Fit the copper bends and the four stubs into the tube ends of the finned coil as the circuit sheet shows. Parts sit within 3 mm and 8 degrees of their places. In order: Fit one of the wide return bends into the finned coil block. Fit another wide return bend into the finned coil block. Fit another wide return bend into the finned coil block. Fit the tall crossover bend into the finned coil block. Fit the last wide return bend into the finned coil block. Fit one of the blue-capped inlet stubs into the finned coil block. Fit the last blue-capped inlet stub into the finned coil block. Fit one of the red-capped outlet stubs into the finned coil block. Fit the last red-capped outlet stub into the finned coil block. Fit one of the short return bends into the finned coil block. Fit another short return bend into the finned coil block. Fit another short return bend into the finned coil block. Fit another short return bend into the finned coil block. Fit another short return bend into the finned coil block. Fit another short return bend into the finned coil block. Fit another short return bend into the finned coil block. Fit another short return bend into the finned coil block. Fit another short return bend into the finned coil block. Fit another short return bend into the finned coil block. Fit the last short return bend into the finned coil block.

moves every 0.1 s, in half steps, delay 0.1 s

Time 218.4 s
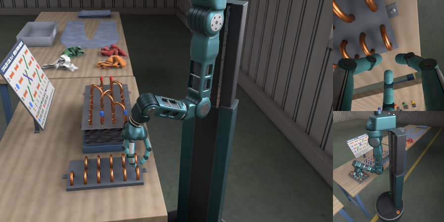C527 R481692520504597476576481438029t500477653i520512652m480512652e540652563

R502522498
R505542497500500502500
R507550495
R509548496
R509540496
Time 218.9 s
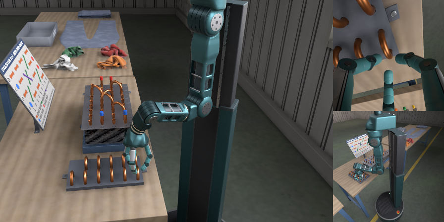C527 R482701519504597476576482438029t500477653i520512652m480512652e542652565

R507528497
R504516499
hold
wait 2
Rt500505500i496498500m504498500
R500498502
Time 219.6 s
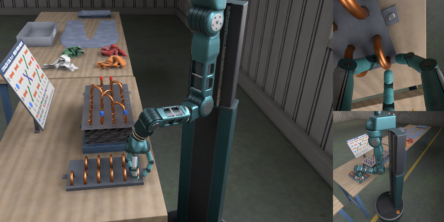C527 R483706518503597476576482438029t500477653i520512652m480512652e543652566

Rt500505500i496498500m504498500
Rt500505500i496497500m504498500
Rt500505500i496498500m504498500
Rt500505500i496497500m504498500
Rt500505500i495497500m504498500
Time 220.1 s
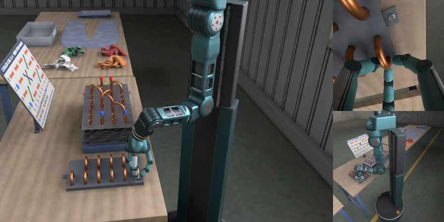C527 R483706519503597476576482438015t500485653i514508653m486508652e543652566

Rt500505500m504498500
Rt500501500i499500500m502499500
Rt500504497i494497496m505497497
Rt500508495i489494493m510494494
hold
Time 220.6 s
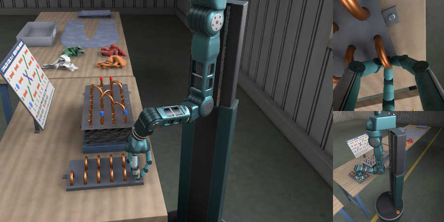C527 R483706519503597476576482438009t500488653i512507653m488507653e543652566

R498488502502500500500
R497464506i491495495
R489446518
R474440540500500498500
R461440560t500508496i490494494
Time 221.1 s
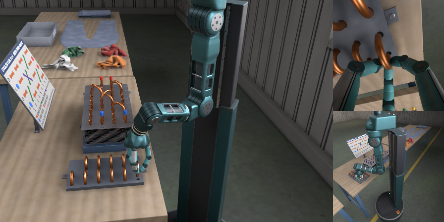C527 R483701520503597477576483438007t500489652i511506652m489506652e543652565

R453440571
R452442575t500509496i489493494m511494494
R454442577t500510495i487493493m512493493
R452442577i487492492m513492492
R452444577
